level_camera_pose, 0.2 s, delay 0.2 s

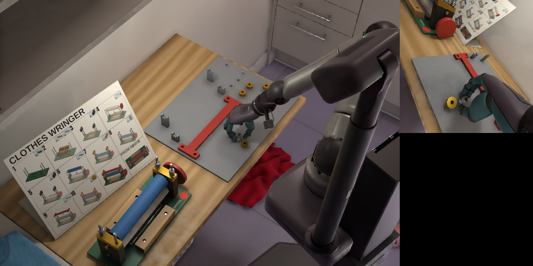R 135 1503 1195, 0 100 0, -99 0 10, 24, tips 15 28 124, 24 67 125, 6 67 125, -10 40 66, -21 39 60. Base. Camera 1534, 0 78 63, 100 0 0
R534876549500600500401500510024t500500500i500500500m500500500r500500500l500500500 B500500500

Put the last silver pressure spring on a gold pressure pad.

R534876549500600500401500510015t500504500i500494500m500496500l501500499
